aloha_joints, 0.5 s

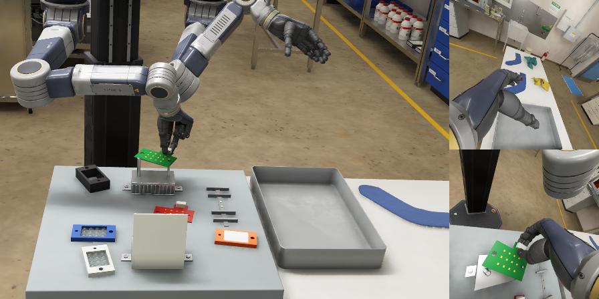R joints 26 76 -82 84 107 -88 -73, 409 -36 98, 4 -6 -100, -65 76 -7, 9, tips 15 35 124, 24 58 126, 7 59 126, -10 43 56, -22 42 51. L joints -36 71 46 134 -54 -91 34, 451 334 345, 85 -12 -51, -11 -99 5, 96, tips 15 12 123, 21 -106 124, 4 -106 125, -13 -107 122, -28 -104 102. Torso joints 588. Base. Camera 1785 -678 815, -78 46 -42, 47 88 10
[-0.631, 1.234, 0.797, 2.334, -0.946, -1.590, 0.592, 1.00, 0.015, 0.012, 0.123, 0.021, -0.106, 0.124, 0.004, -0.106, 0.125, -0.013, -0.107, 0.122, -0.028, -0.104, 0.102, 0.455, 1.335, -1.430, 1.462, 1.871, -1.532, -1.280, 0.09, 0.015, 0.035, 0.124, 0.024, 0.058, 0.126, 0.007, 0.059, 0.126, -0.010, 0.043, 0.056, -0.022, 0.042, 0.051, 0.588, 0.000, 0.000, 0.000]

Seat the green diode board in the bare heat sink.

[-0.631, 1.234, 0.797, 2.333, -0.946, -1.590, 0.592, 1.00, 0.015, 0.012, 0.123, 0.021, -0.106, 0.124, 0.004, -0.106, 0.125, -0.013, -0.107, 0.122, -0.028, -0.104, 0.102, 0.445, 1.357, -1.410, 1.461, 1.885, -1.566, -1.288, 0.00, 0.015, 0.045, 0.121, 0.022, 0.052, 0.124, 0.006, 0.054, 0.123, -0.010, 0.043, 0.056, -0.022, 0.042, 0.051, 0.588, 0.000, 0.000, 0.000]
